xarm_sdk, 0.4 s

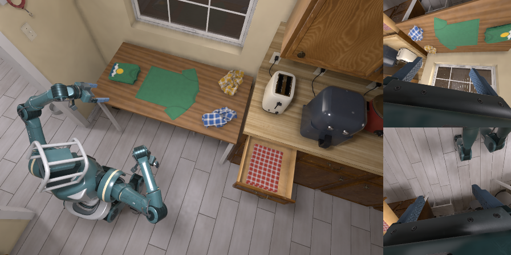R 232 -345 1076, 0 0 -100, 0 100 0, 110. L 460 -21 1340, 61 -36 -70, 50 87 -1, 110. Base. Camera -1 -669 2278, 41 11 -91, 31 -95 2
right.set_servo_cartesian([232.4, -344.8, 1076.1, -180.0, 0.1, -180.0])
right.set_gripper_position(850)
left.set_servo_cartesian([459.9, -21.0, 1339.9, -179.6, 45.2, 150.4])
left.set_gripper_position(850)
base.move(0.0, 0.0, 0.0)

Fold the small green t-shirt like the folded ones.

right.set_servo_cartesian([233.4, -345.2, 1075.9, -180.0, 0.0, -180.0])
left.set_servo_cartesian([461.2, -21.5, 1339.5, -179.6, 45.1, 150.4])
base.move(49.1, -13.9, 0.0)
